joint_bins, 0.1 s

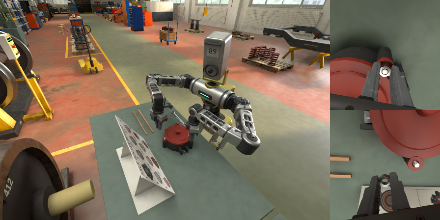R joints 102 21 -92 87 -79 93 -118, 464 -54 129, 0 0 -100, -7 100 0, 16. L joints 86 40 -78 125 -87 99 -138, 336 116 90, 0 0 -100, 69 73 0, 16. Torso joints 359. Base. Camera 888 539 774, -51 -64 -58, -78 62 0

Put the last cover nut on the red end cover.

128 128 128 128 128 128 128 29 128 128 128 128 128 128 117 30 128 128 128 128
